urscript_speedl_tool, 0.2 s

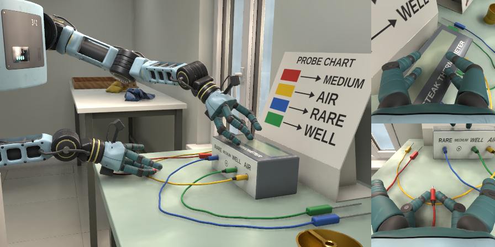R -87 298 907, 89 31 33, 34 0 -94, 112, tips 19 -92 115, 19 92 115, -19 11 129, -19 -12 130. L 157 209 890, 63 62 -48, -60 0 -80, 46, tips 19 31 131, 19 -31 131, -19 -33 131, -19 32 131. Base. Camera 326, 0 20 98, 100 -1 0

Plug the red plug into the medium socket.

speedl(in_tool([0.055, 0.009, 0.002, 0.00, 0.00, 0.00]), a=5) # right
rq_move(0) # right
set_thumb([0.000, 0.000, 0.000]) # right
set_index([0.000, 0.000, 0.000]) # right
set_middle([0.000, 0.000, 0.000]) # right
set_ring([0.000, 0.000, 0.000]) # right
speedl(in_tool([0.000, 0.000, 0.000, 0.00, 0.00, 0.00]), a=5) # left
rq_move(149) # left
set_thumb([0.000, 0.000, 0.000]) # left
set_index([0.000, 0.000, 0.000]) # left
set_middle([0.000, 0.000, 0.000]) # left
set_ring([0.000, 0.000, 0.000]) # left
set_base([0.000, 0.000, 0.00])
